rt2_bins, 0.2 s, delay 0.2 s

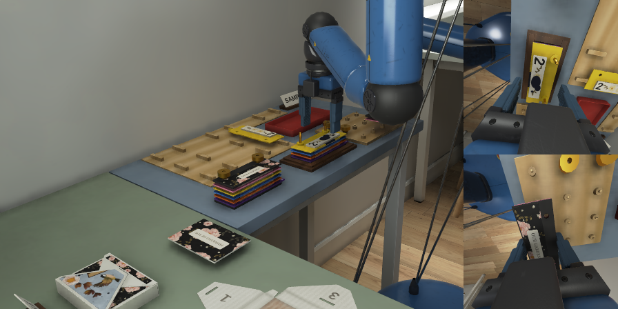R 269 -179 52, 0 0 -100, 100 1 0, 57. L 309 80 81, 0 0 -100, 100 0 0, 75. Base. Camera -392 1066 504, 66 -65 -38, -71 -70 -6

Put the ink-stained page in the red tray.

0 128 128 128 128 128 128 111 128 128 118 128 128 128 52 128 128 128
